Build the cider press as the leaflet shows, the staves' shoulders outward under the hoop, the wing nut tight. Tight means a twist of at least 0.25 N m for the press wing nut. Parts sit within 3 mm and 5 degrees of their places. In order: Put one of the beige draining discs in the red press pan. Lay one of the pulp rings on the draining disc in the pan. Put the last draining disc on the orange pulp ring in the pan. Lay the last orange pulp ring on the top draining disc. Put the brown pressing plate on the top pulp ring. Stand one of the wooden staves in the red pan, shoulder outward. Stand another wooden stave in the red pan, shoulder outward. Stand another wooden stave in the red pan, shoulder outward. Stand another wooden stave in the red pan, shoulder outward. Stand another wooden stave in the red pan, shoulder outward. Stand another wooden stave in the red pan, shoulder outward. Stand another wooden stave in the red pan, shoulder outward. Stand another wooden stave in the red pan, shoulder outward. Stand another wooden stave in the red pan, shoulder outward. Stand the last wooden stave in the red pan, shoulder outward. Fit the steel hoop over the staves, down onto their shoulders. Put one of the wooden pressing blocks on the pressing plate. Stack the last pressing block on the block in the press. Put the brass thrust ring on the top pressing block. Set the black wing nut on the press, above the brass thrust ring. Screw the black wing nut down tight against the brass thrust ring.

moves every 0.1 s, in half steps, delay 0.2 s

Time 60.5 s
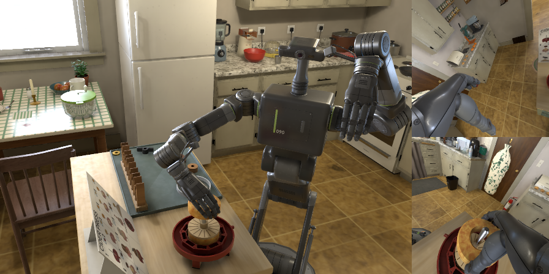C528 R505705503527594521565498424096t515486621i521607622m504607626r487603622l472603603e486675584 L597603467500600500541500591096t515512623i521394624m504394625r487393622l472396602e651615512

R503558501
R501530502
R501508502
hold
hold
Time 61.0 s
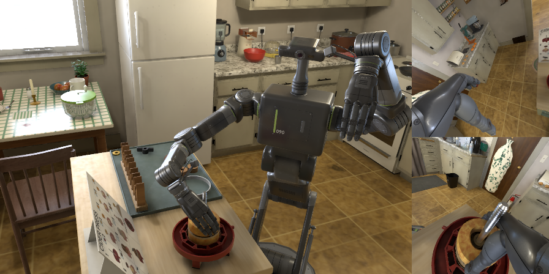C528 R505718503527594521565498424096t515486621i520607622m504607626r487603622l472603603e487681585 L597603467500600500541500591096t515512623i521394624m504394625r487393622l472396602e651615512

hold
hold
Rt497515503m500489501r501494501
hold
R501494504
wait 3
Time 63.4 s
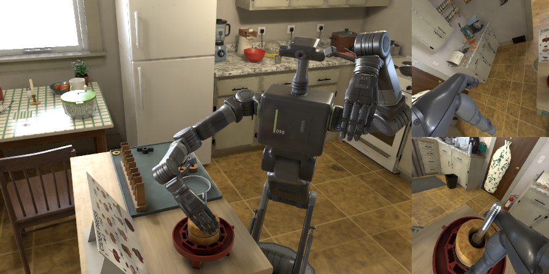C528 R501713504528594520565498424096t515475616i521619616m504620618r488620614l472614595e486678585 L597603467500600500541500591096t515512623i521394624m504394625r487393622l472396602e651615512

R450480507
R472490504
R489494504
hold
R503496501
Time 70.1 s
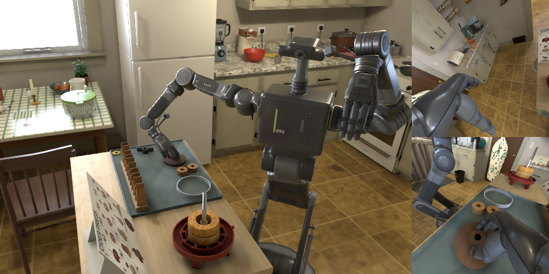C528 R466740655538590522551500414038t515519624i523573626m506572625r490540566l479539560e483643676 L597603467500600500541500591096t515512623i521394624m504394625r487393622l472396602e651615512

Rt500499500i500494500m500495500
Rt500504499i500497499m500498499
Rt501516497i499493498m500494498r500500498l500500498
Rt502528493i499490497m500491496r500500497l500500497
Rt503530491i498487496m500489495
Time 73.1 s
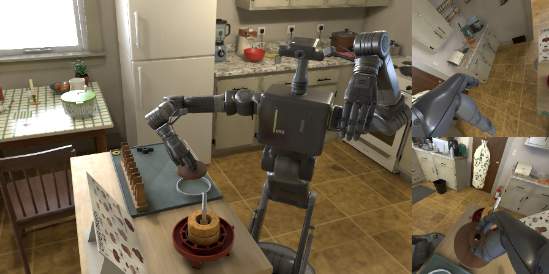C528 R493685544540590518540500408030t515523624i524569626m505567625r490542556l478541551e469664634 L597603467500600500541500591096t515512623i521394624m504394625r487393622l472396602e651615512

R532446394498504501500
R532448394498504501500
R532448394500504500500
R530454394500504500500
R530466394498504501500
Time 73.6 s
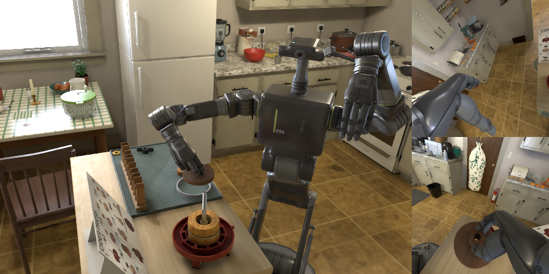C528 R498674520541590516537500407030t515523624i524569626m505567625r490542556l478541551e473662605 L597603467500600500541500591096t515512623i521394624m504394625r487393622l472396602e651615512

R525492413499504503500
R518520444
R507532477
R501522497
hold
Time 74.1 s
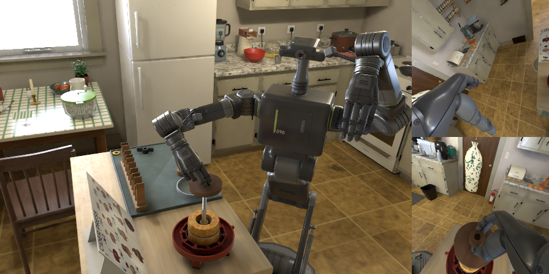C528 R503674502540590516535501406030t515523624i524569626m505567625r490542556l478541551e480660588 L597603466500600500541500591096t515512623i521394624m504394625r487393622l472396602e651615512

hold
hold
hold
hold
R503496503
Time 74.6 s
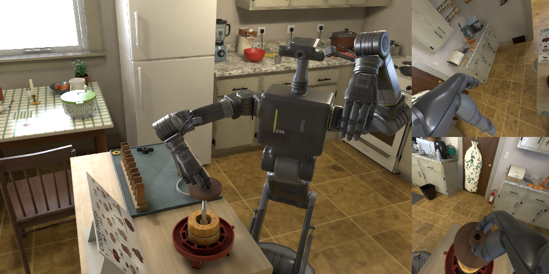C528 R503675502540590515535500406030t515523624i524569626m505567625r490542556l478541551e480660589 L597603467500600500541500591096t515512623i521394624m504394625r487393622l472396602e651615512

hold
hold
R501496504
hold
hold
R501504502498500501500
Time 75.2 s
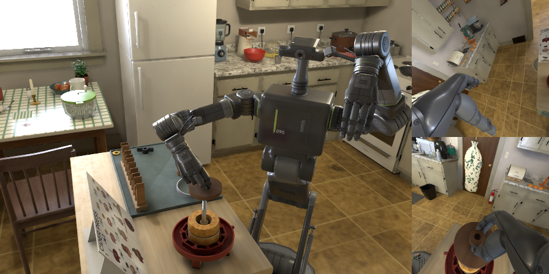C528 R503675503540590515535500406030t515523624i524569626m505567625r490542556l478541551e480660589 L597603467500600500541500591096t515512623i521394624m504394625r487393622l472396602e651615512

R501512502496500501500
R501516504496500501500
R501516504
R503514501
R503518501e499506504
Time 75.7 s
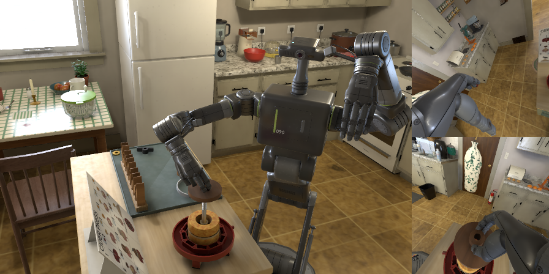C528 R503678503540591513535498406030t515523624i524569626m505567625r490542556l478541551e479662590 L597603467500600500541500591096t515512623i521394624m504394625r487393622l472396602e651615512

R503534501e498510507
R501550502
R503560501
R501560502
R503560503
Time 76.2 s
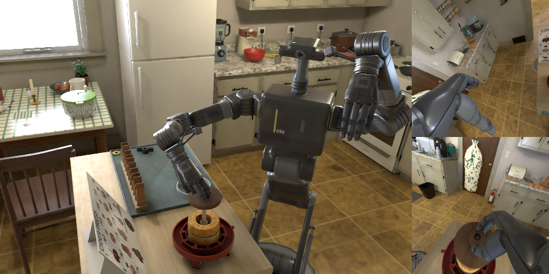C528 R503689502540591514535499406030t515523624i524569626m505567625r490542556l478541551e479666592 L597603467500600500541500591096t515512623i521394624m504394625r487393622l472396602e651615512

R501560504
R503560501
R501558502
R503542501
R503526501
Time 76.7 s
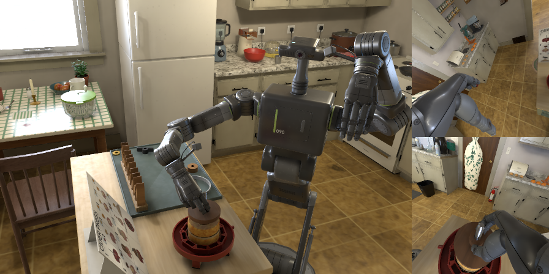C528 R503703503540591514535498406030t515523624i524569626m505567625r490542556l478541551e479674594 L597603467500600500541500591096t515512623i521394624m504394625r487393622l472396602e651615512

R503508501t502528491m501488496r500501500
hold
hold
hold
R503498501t501515497i498492498m500493498
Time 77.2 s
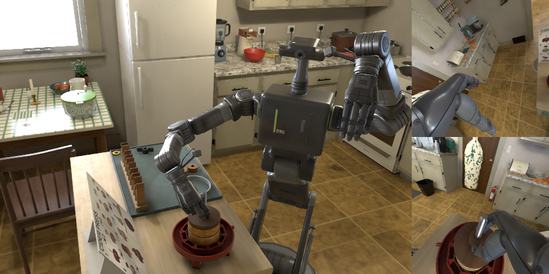C528 R503707503540591513535498406030t515523624i524569626m506568625r490543556l478542551e480675594 L597603467500600500541500591096t515512623i521394624m504394625r487393622l472396602e651615512

R503500501t501500500i499500500m499500500
Rt500499500i500501500m500501500
Rt500498500i500501500m500502500
Rt500498500i500502500m500503500
Rt500498500i500503500m500503500
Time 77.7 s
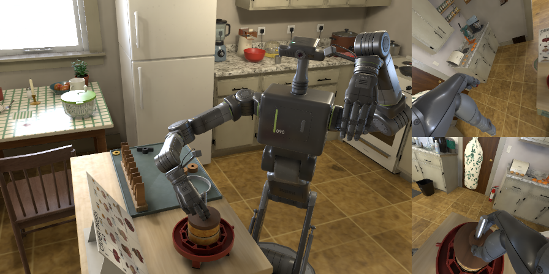C528 R503707503540591513535498406035t515520624i524571626m506570625r490543556l478542551e480675594 L597603467500600500541500591096t515512623i521394624m504394625r487393622l472396602e651615512

Rt500493500i500508500m500509500r500499502l500499501
R501494502t500490500i500512500m500513500r500498506l501498505
R495478504499500503500r500499505l500499504
R483462507497500505500r500499503l500499503
R464456511497500509500t500499500r500500502l500500502
R448462516495500512500r500500502e485470513
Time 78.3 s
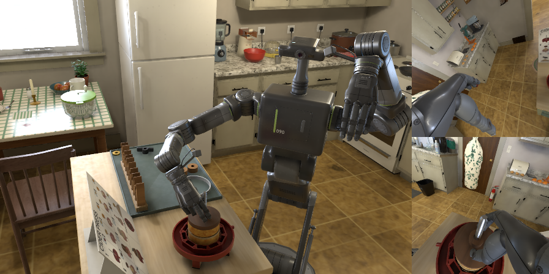C528 R502705503539591513535498406057t514511624i524583626m506583626r490541561l478540555e479674594 L597603467500600500541500591096t515512623i521394624m504394625r487393622l472396602e651615512

R446472517496500514500r500500502l501500502
R452482515495500512500r500500502
R474490510498500507500r500500502l500500502
Rr500500502l500500502
R501496502
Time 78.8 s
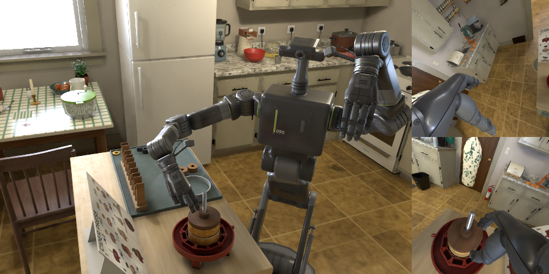C528 R490698506530595510535498406058t514510624i524584626m506584626r490541564l478539558e476669598 L597603467500600500541500591096t515512623i521394624m504394625r487393622l472396602e651615512

Rr500499501
hold
R491498513499500504500t501506500i500496500m500494500
R471498534497500509500t501511500i500490500m500489500
R446498556493500517500t500512500i500489500m500488500
R429496574490500522500t500511500i500488500m500487500
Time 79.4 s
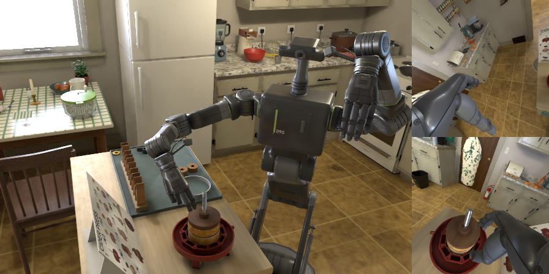C528 R487698508528596509535499406049t515515624i524580626m506579626r490540566l478539559e475669600 L597603467500600500541500591096t515512623i521394624m504394625r487393622l472396602e651615512

R420498585491500526500t500509500m500494500
R418502588491500526500t500503500i500493500m500494500
R418508586491500526500t500503500e483486593
R419514584491500526500t500505499i500495499m500495499e488480596
R421520583492500528500t500502500i500499500m500499500e493480592
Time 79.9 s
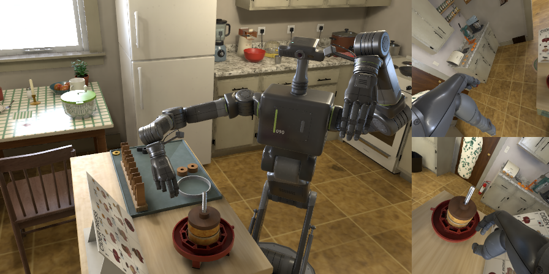C528 R470699526510599503535499406025t515526625i524567626m506567626r490540566l478539559e470667622 L597603467500600500541500591096t515512623i521394624m504394625r487393622l472396602e651615512

R421526583492500528500
R421532583491500526500i500501500m500502500
R423536582491500526500
R431534574491500524500
R444528561492500521500
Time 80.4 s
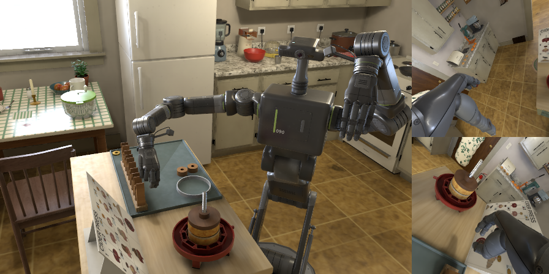C528 R450705545488599495535500406022t515528625i524565626m506565625r490540566l478539559e470662644 L597603467500600500541500591096t515512623i521394624m504394625r487393622l472396602e651615512

R464516540496500514500
R483506520498500507500
R497500505
hold
hold
